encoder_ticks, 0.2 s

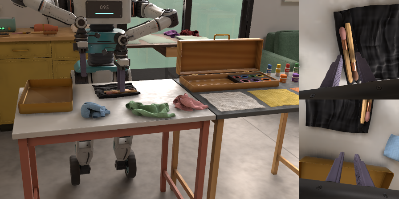R joints 110 39 -121 129 -100 66 -1, 374 -147 116, 17 0 -99, 99 2 17, 27. L joints 87 18 -107 96 85 -73 -6, 423 40 43, 0 0 -100, -100 -7 0, 36. Torso joints 390. Base. Camera 2111 -300 618, -90 27 -35, 27 96 3
3298,2487,674,3516,915,2797,2042,27,3039,2250,832,3141,3015,1222,1976,36,390,0,0,2048

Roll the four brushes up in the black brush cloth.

3296,2487,672,3528,906,2798,2056,27,3051,2254,843,3151,3027,1208,1978,36,389,0,0,2048
